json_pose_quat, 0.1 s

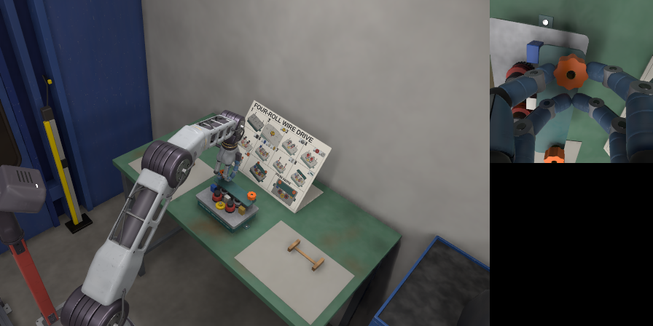R 964 199 116, 0 1 -100, 98 19 1, 27, tips 18 -22 146, 18 22 146, -18 8 144, -18 -8 144. Base. Camera 132 -569 1156, 59 48 -65, 69 -72 9
{"arm": {"position": [0.964, 0.199, 0.116], "rotation": [0.002, -0.637, -0.771, -0.006], "gripper": 0.027, "thumb": [0.018, -0.022, 0.146], "index": [0.018, 0.022, 0.146], "middle": [-0.018, 0.008, 0.144], "ring": [-0.018, -0.008, 0.144]}, "base": [0.000, 0.000, 0.000]}

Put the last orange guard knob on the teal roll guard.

{"arm": {"position": [0.954, 0.200, 0.116], "rotation": [0.004, -0.818, -0.576, -0.005], "gripper": 0.012, "thumb": [0.018, -0.014, 0.144], "index": [0.018, 0.011, 0.144], "middle": [-0.018, 0.004, 0.143], "ring": [-0.018, -0.004, 0.143]}}
